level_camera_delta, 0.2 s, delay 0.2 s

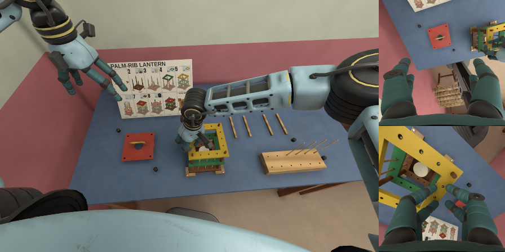R 1 518 263, -7 100 1, -77 -5 -64, 14, tips 18 -16 131, 19 15 131, -19 14 131, -19 -14 131. L -248 286 307, 0 100 0, 98 0 -17, 112, tips 19 66 131, 19 -66 131, -19 -66 131, -19 66 131. Base. Camera 720, 0 84 55, 100 0 0

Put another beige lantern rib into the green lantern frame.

R571477505500500499499t500502500i500500500m500500500r500500500 L500500501 B500500500
